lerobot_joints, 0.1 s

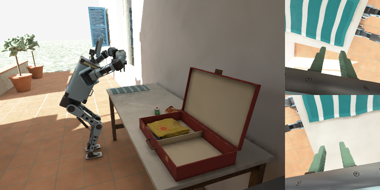R joints 145 33 -82 103 114 -105 -16, 447 -129 1091, 1 0 -100, 100 1 1, 32. L joints 153 29 -89 106 121 -97 -10, 417 91 1092, 1 0 -100, -100 -1 -1, 32. Torso joints 354. Base. Camera -10 -2216 1480, 30 90 -31, 94 -33 -3
{"right_j1.pos": 144.6, "right_j2.pos": 32.6, "right_j3.pos": -82.1, "right_j4.pos": 103.0, "right_j5.pos": 114.5, "right_j6.pos": -104.8, "right_j7.pos": -15.7, "right_grip.pos": 29, "left_j1.pos": 152.6, "left_j2.pos": 28.6, "left_j3.pos": -89.4, "left_j4.pos": 105.8, "left_j5.pos": 121.0, "left_j6.pos": -96.8, "left_j7.pos": -9.9, "left_grip.pos": 29, "t1.pos": 353.5, "forward.pos": 0.0, "left.pos": 0.0, "turn_left.pos": 0.0}

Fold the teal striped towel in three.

{"right_j1.pos": 144.5, "right_j2.pos": 32.7, "right_j3.pos": -82.1, "right_j4.pos": 102.9, "right_j5.pos": 114.4, "right_j6.pos": -104.8, "right_j7.pos": -15.9, "right_grip.pos": 29, "left_j1.pos": 152.6, "left_j2.pos": 28.4, "left_j3.pos": -89.5, "left_j4.pos": 105.6, "left_j5.pos": 120.9, "left_j6.pos": -96.9, "left_j7.pos": -10.0, "left_grip.pos": 29, "t1.pos": 353.5, "forward.pos": -0.3, "left.pos": 6.5, "turn_left.pos": 0.0}
